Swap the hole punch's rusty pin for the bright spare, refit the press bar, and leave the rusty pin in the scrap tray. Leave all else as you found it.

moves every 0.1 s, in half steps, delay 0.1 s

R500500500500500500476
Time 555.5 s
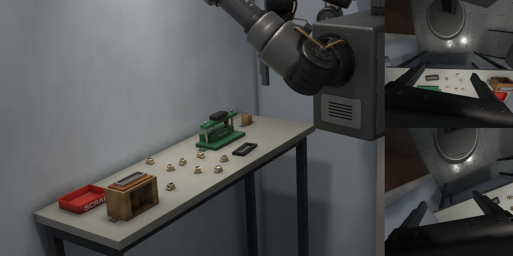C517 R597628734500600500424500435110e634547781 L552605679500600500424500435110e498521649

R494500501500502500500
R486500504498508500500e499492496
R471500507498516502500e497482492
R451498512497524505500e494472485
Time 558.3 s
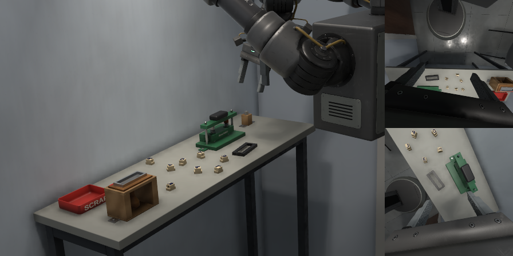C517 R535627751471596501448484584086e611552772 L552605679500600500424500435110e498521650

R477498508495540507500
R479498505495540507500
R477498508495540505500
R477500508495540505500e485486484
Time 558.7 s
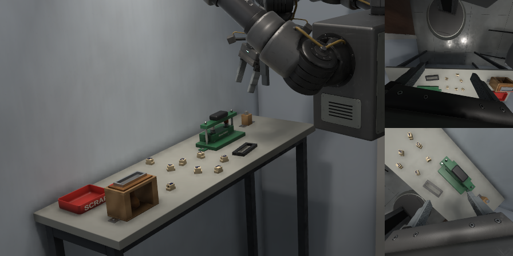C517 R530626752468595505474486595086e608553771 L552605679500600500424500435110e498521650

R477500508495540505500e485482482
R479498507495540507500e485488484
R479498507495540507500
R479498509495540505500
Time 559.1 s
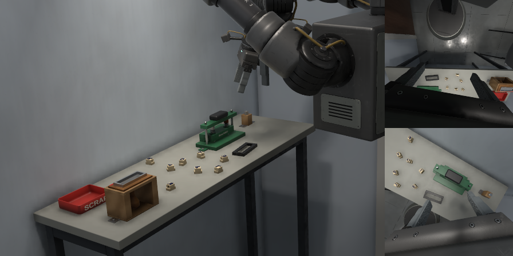C517 R526626754467594511501489599086e605551768 L552605679500600500424500435110e498521649

R477498510493540505500
R477500508493540505500e481492481
R479500507495540507500e480484477
R479498507497540507500
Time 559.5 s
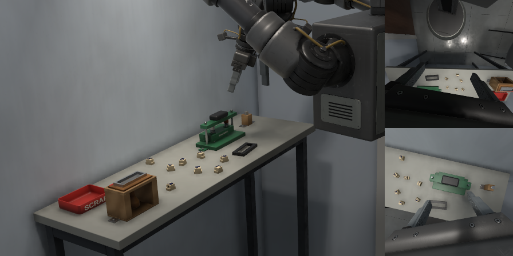C517 R522626756467593516529494596086e601550764 L552605679500600500424500435110e498521649

R479502507495540505500
R477510508493540505500
R478526512495536505500
R480540511497528505500
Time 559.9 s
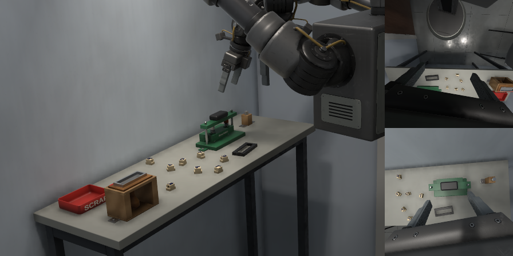C517 R517628757469593521554499584086e595553760 L552605679500600500424500435110e498521649

R485544508498518502500
R491536506
R496522503
R498510502
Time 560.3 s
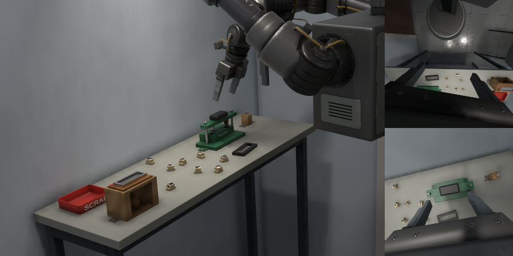C517 R515635759470593522560500580086e593558759 L552605679500600500424500435110e498521649

hold
hold
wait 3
R498510502
R495522505
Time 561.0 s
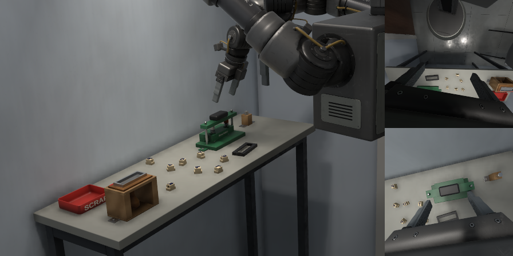C517 R515636759470593522560500580086e592558759 L552605679500600500424500435110e498521649

R487546508
R482560513500502500500
R480564513
R484554513
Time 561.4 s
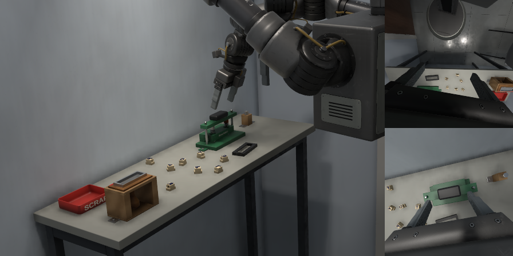C517 R513644760470593522560500580086e590564759 L552605679500600500424500435110e498521649

R487540508
R493526507
R496512503
hold
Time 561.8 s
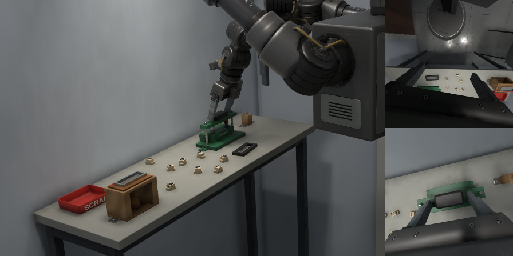C517 R510653762470593523561500579086e588570757 L552605679500600500424500435110e498521649

hold
hold
R500500500500500502460 L500500500500500500460
R500500500500500502460 L500500500500500500460
R500500500500500500460 L500500500500500500460
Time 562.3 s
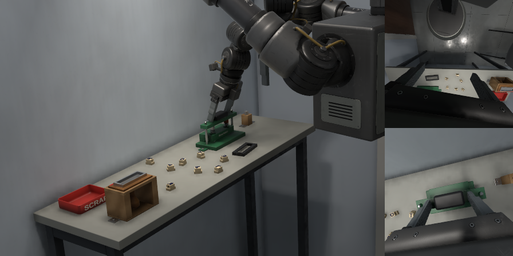C517 R510653762470593523561500579086e588571758 L552605679500600500424500435110e498521649

R500500500500500500460 L502500500500500500460
R500500500500500500460 L500500500500500500460
R500500500500500500490 L500500500500500500460
R500500500500500500490 L500500500500500500460
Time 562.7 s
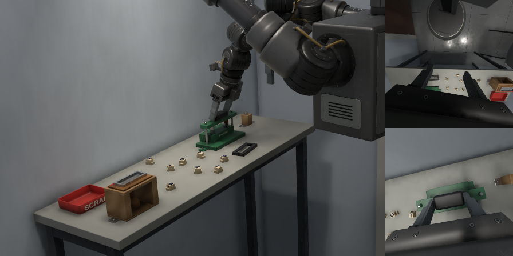C517 R510653763469592523561501579067e588571758 L552605679500600500424500435057e498521650

R500500500500500500490
hold
hold
R500494500 L498500502500498500500
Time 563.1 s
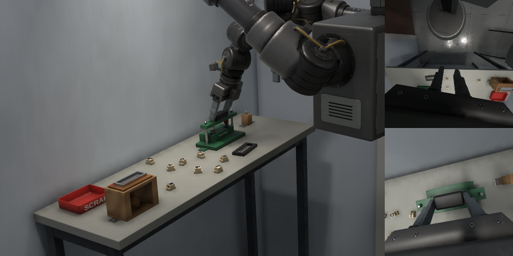C517 R510653763470592523561501579067e588571758 L552605679500600500424500435025e498521650

R500484500 L497502507500494500500
R500468500 L494504513502486498500
R500452500 L489508522503476495500
R512444502 L487512531503468493500
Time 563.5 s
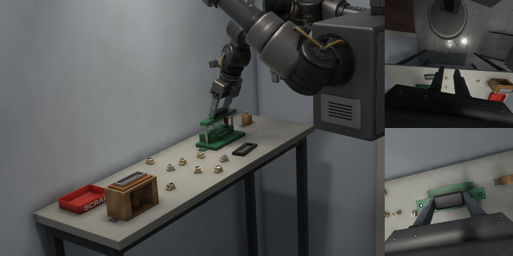C517 R510649763469592523561501579067e588569758 L551606681501600501429501430025e497522650

R532446507 L484514537503462493500
R557464517 L482516539503460493500
R581494525 L482514541505460495500
R594522527e573500563 L484516541505460495500
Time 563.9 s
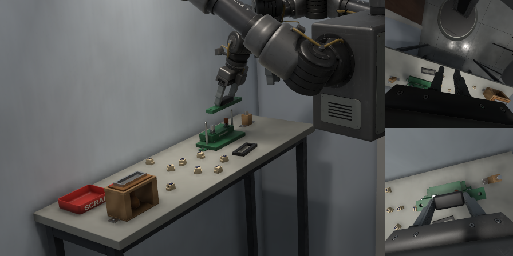C517 R519641765469592523561500579067e597562765 L547609689506600504452506413025e493528651

R593542526 L482514541505460493500
R587556523 L482516539505460493500
R576568520 L480514538505460493500
R568576517 L480516540505460493500e493516505
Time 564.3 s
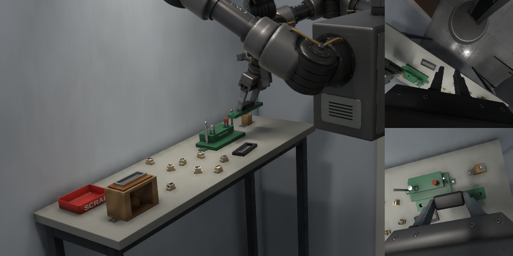C517 R535650770469592523561501579067e608565774 L544612696508599508475510404025e491532652

R557578515 L480514542505460493500
R542572511 L482516539503460493500
R525560506 L480516538503460493500
R511546502 L478514540505460495500
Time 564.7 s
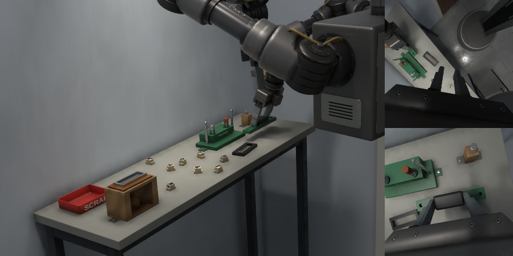C517 R545664773469592523561501579067e616575780 L540615704510599513502513401025e489536654

R502532500 L478514540505460495500
R500518500 L480514540505460493500
R500506500 L482514539505460493500
L482516539505460493500
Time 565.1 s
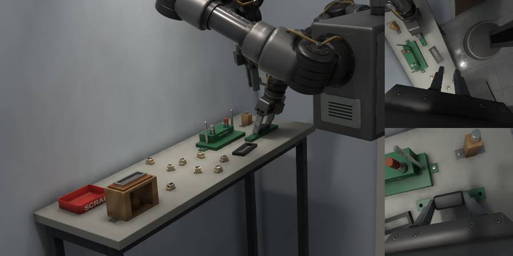C517 R546671773469592523561501579067e617580781 L536618712510598518530515406025e487540656

L480516540505462493500
L480516540505462493500
L478514540505460495500
L480514540503460495500
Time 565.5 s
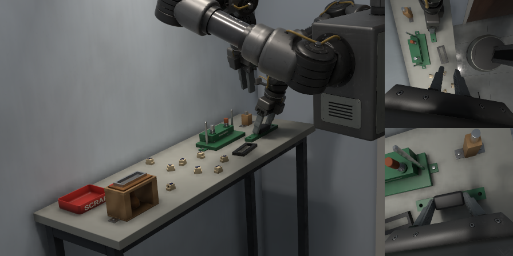C517 R546671773469592523561501579067e617580781 L532621720509597524555515418025e486544658

L480514540503460493500
L480514540505460493500
L478514540505460493500
L478516540505460493500
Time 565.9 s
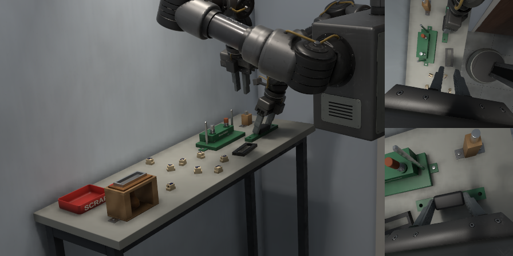C517 R546671773469592523561501579067e617580781 L527624729505596529578514439025e487549662

L478516540505460493500
L480516540505460495500
L480514540503460495500e511508520
L478514540503460493500
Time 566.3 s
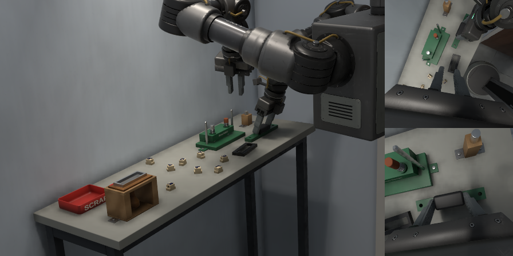C517 R546671773469592523561500579067e617580781 L524627736502595532591512460025e488552664

L478514540505460493500
L478516538505460493500
L478514538505460493500
L478516538503460493500
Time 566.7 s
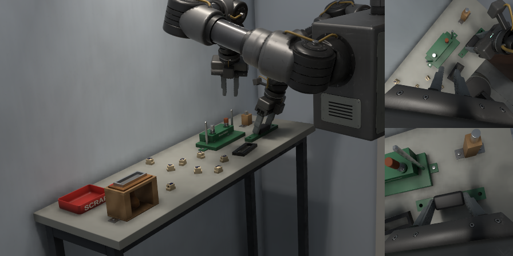C517 R546671773469592523561501579067e617580781 L519630744497594534599508487025e490555669

L478516538503460495500
L480520540505460495500
L478524540505460495500
L480536538505466493500
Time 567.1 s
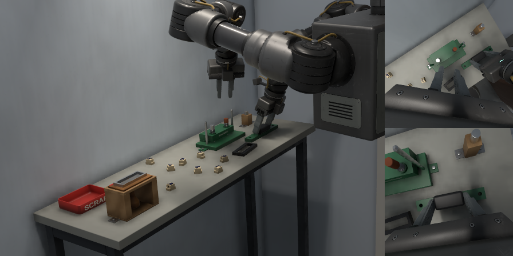C517 R546671773469592523561500579067e617580781 L514634753491593535598503518025e494560675

L481548533503472495500
L488552524502482498500
L494540513
L497524507
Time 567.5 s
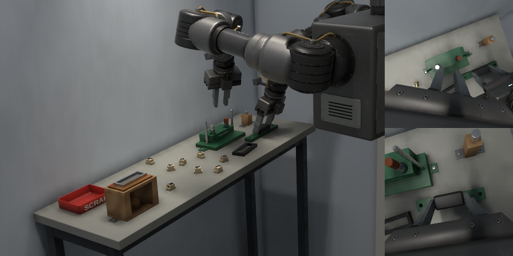C517 R546671773470592523561500579067e617580781 L511643758488593534595500531025e496567680

hold
hold
hold
hold
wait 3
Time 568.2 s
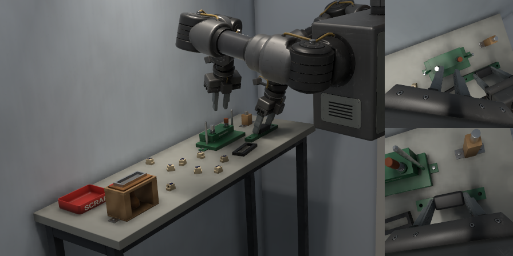C517 R546671773469592523561500579067e617580781 L511645758488593535595500531025e496568680

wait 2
R500500498500500500519 L505502505
L510506513502502500500
L520516525502504500500
L526524536502506500500
L525532541502506502500
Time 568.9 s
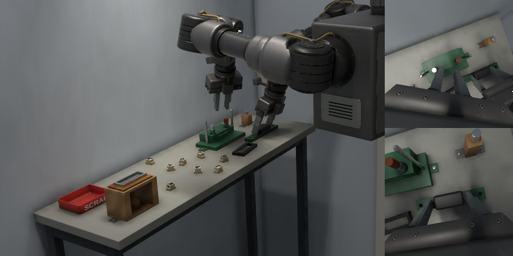C517 R546671772469592523561500579086e617580781 L514647762489593536596500529025e500570683

L518540536502504502500
R504490497 L507546529
R507478495 L498548523
R513460490 L494540515
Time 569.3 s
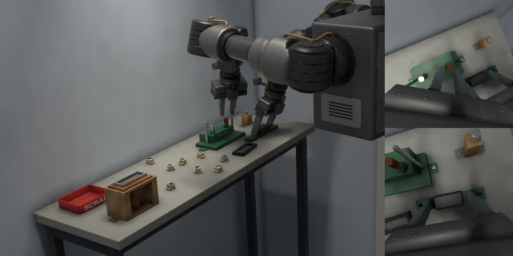C517 R546670773469592523561501579086e617580781 L517654768489592537596500527025e504575687

R516450487e506458501 L498528511
R514456488 L499512506
R511470492 L500504502
hold
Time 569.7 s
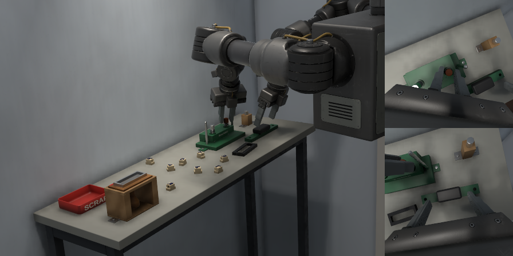C517 R549662770469592523561500579086e619573781 L516660771489592537596500527025e506579689

hold
R500500500
hold
hold
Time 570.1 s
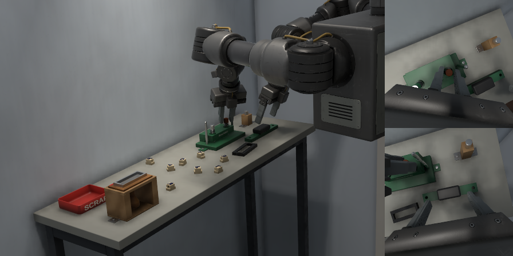C517 R549660770469592523561501579086e619572781 L516660771489592537596500527025e506579689

hold
R500500500500500500460 L500500500500500500476
R500500500500500500460
R500500500500500500460
R500500500500500500460
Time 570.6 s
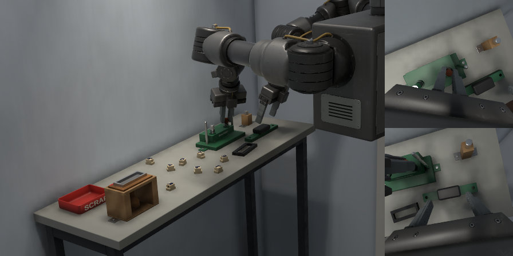C517 R549660770469592523561501579072e619572781 L516660771489592537596500527015e506579689

R500500500500500500462
hold
hold
hold
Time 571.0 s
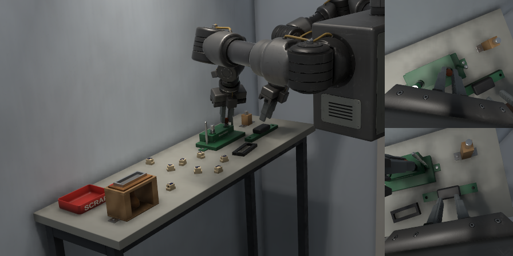C517 R549660770469592523561501579027e619572781 L516660771489592537596500527014e506579689

L500498498
L500486500
L500472500
L500450500
L500434498
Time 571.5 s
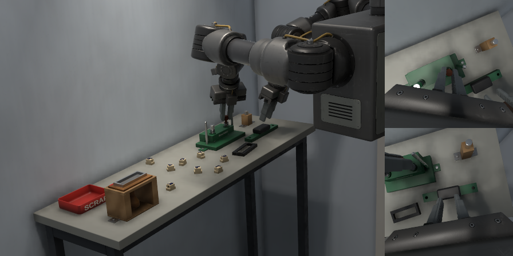C517 R549660770469592523561501579027e619572781 L516657771489592537596500527014e506578689

L494416491500496500500
L485410480500492500500
L462428453500482500500e463444461
L442452426500474498500
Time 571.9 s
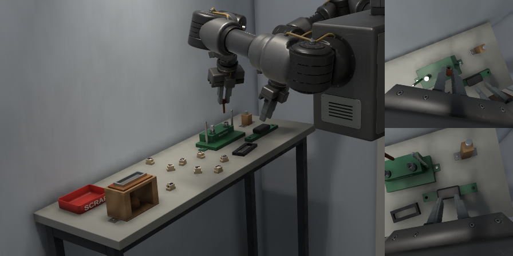C517 R549660770469592523561501579027e619572781 L514641768488592537595500531014e505568687

L424480407500466498500
L420494404500464500500e436480431
L419502402498464500500e444476432
L424500403498464500500e453468433
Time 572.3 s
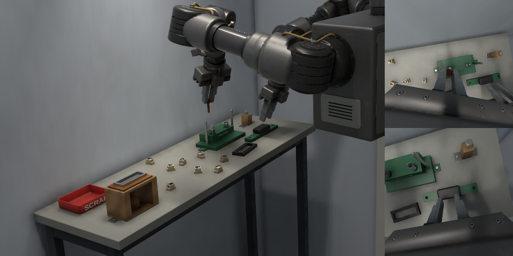C517 R549660770470592523561500579027e619572781 L499637751480592534586500551014e492562674

L426500403498464500500e456470430
L424500403500464500500e458476430
L421502401500464500500e464472429
L421502401498462500500e466476426
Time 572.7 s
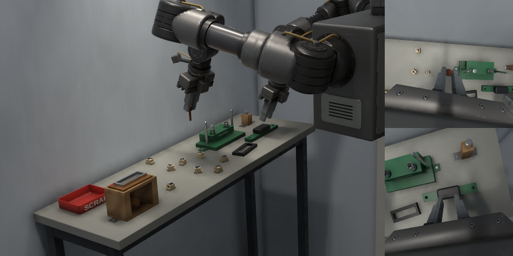C517 R549660770469592523561501579027e619572781 L485637731473592528571500571014e483556660

L423500401498462500500e468486428
R500500502 L426500403498464500500e468494426
R496494511 L426500403500464500500e476484427
R492488526500502500500 L426500403500464500500e480484428
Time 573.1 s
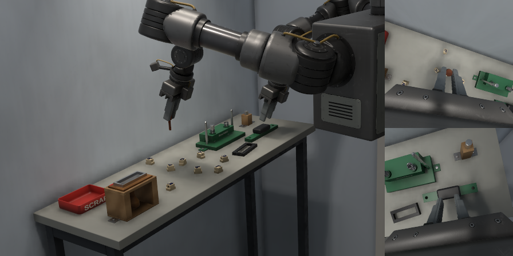C517 R549660771469592523561500579027e619572781 L467637709466592519548500588014e475552642

R482478553500504500500 L426500403500464500500e480492428
R474468577500504500500 L426500403498464500500e480502428
R467462596500506500500 L426500403498464500500e482506428
R466464603500506500500 L423500401498464500500e484508428
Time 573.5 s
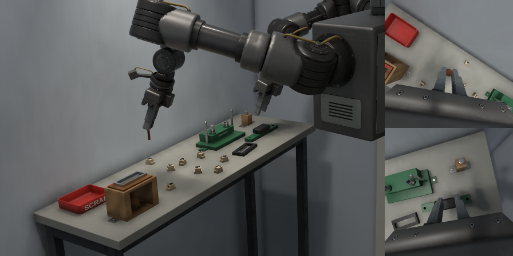C517 R545655782470593523563501578027e620570782 L454637692463592511528500596014e472552631

R469476594500506500500 L426500403500464500500e487510431
R474490579 L425502401500464500500e489512433
R484508551502504500500 L425502401500462500500e492514436
R494518523 L426504403500464500500e495514442
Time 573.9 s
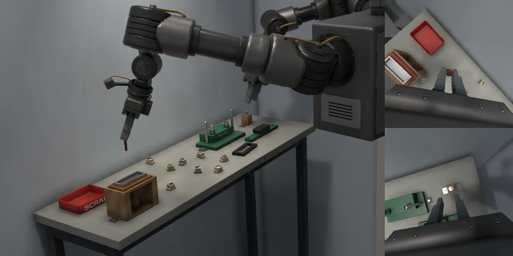C517 R539652800471593524565501576027e618568780 L439637673462592501503500600014e470554617

R499516504 L430512404498464500500
L432524408498466500500
L448542429498474502500
L466554455500484502500
